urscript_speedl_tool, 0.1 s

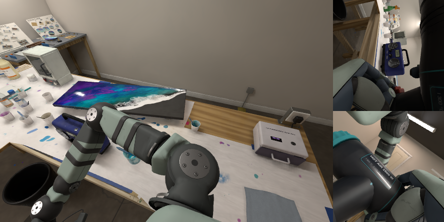R -282 516 -96, 15 71 -69, 20 -71 -68, 59, tips 18 5 104, 18 83 106, 3 71 105, -12 66 104. L -265 580 -25, 26 -55 79, 74 -41 -53, 0, tips 18 -37 67, 14 -40 105, 5 -37 62, -9 -34 55. Base. Head -71 44. Camera 1567, -1 70 71, 100 2 0

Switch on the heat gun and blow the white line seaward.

speedl(in_tool([0.000, 0.000, 0.000, 0.00, 0.00, 0.00]), a=5) # right
rq_move(116) # right
set_thumb([0.000, 0.000, 0.000]) # right
set_index([0.000, 0.000, 0.000]) # right
set_middle([0.000, 0.000, 0.000]) # right
set_ring([0.000, 0.000, 0.000]) # right
speedl(in_tool([0.015, 0.013, -0.002, 0.00, 0.00, 0.00]), a=5) # left
rq_move(255) # left
set_thumb([0.000, 0.000, 0.000]) # left
set_index([0.000, 0.000, 0.000]) # left
set_middle([0.000, 0.000, 0.000]) # left
set_ring([0.000, 0.000, 0.000]) # left
set_base([0.000, 0.000, 0.00])
set_head([0.00, 0.00])
